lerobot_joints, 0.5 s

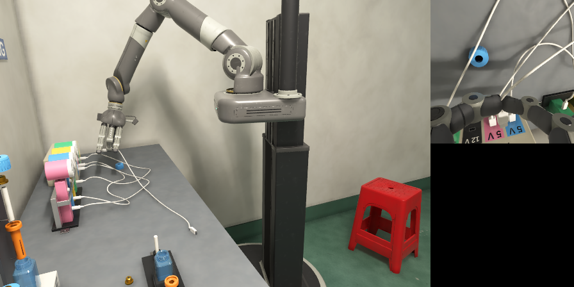R joints 31 47 12 103 12 33 -150, 615 -130 95, 18 26 -95, -21 95 22, 0, tips 0 -11 158, 30 127 155, 0 8 161, -30 113 167. Torso joints 830. Base. Camera 234 1105 462, -6 -96 -28, -100 7 -4
{"j1.pos": 31.3, "j2.pos": 47.0, "j3.pos": 11.9, "j4.pos": 102.8, "j5.pos": 12.0, "j6.pos": 33.1, "j7.pos": -150.4, "grip.pos": 0, "thumb_x.pos": 0.0, "thumb_y.pos": -11.5, "thumb_z.pos": 157.6, "index_x.pos": 30.3, "index_y.pos": 126.6, "index_z.pos": 155.3, "middle_x.pos": 0.0, "middle_y.pos": 7.7, "middle_z.pos": 160.6, "ring_x.pos": -30.3, "ring_y.pos": 112.6, "ring_z.pos": 167.1, "t1.pos": 829.7, "forward.pos": 0.0, "left.pos": 0.0, "turn_left.pos": 0.0}

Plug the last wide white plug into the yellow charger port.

{"j1.pos": 33.0, "j2.pos": 64.7, "j3.pos": 9.6, "j4.pos": 69.2, "j5.pos": -2.2, "j6.pos": 61.9, "j7.pos": -160.0, "grip.pos": 0, "thumb_x.pos": 0.0, "thumb_y.pos": -4.3, "thumb_z.pos": 153.3, "index_x.pos": 30.3, "index_y.pos": 126.8, "index_z.pos": 155.0, "middle_x.pos": 0.0, "middle_y.pos": -5.4, "middle_z.pos": 152.3, "ring_x.pos": -30.3, "ring_y.pos": 114.3, "ring_z.pos": 166.1, "t1.pos": 829.7, "forward.pos": 0.0, "left.pos": 0.0, "turn_left.pos": 0.0}
